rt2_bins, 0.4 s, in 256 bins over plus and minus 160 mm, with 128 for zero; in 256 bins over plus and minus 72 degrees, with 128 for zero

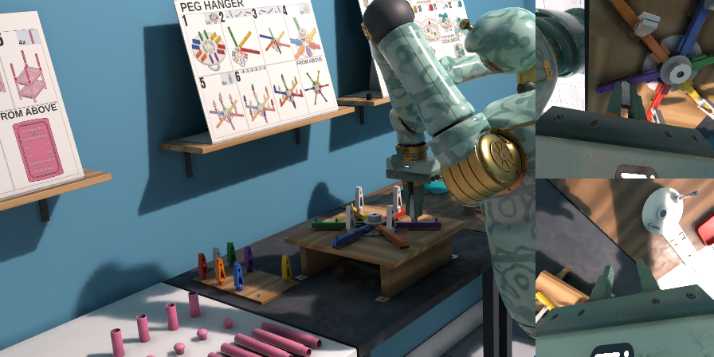R 468 -263 190, 1 -1 -100, -54 -84 0, 40. L 371 54 137, 0 0 -100, 100 -2 0, 11. Base. Camera -442 1325 610, 68 -69 -24, -72 -69 -9

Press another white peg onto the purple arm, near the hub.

0 128 128 128 128 128 128 162 128 128 131 128 128 128 255 128 128 128
